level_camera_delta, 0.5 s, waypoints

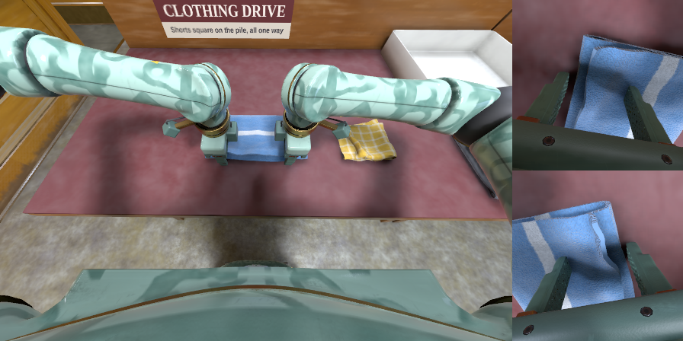R 87 385 268, 1 99 17, -2 17 -99, 62. L -87 386 268, 0 99 16, 3 -16 99, 62. Base. Head 0 62. Camera 406, 0 88 47, 100 0 0

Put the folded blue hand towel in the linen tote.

R500505501500500500500 L500505501500501499500 B500500500
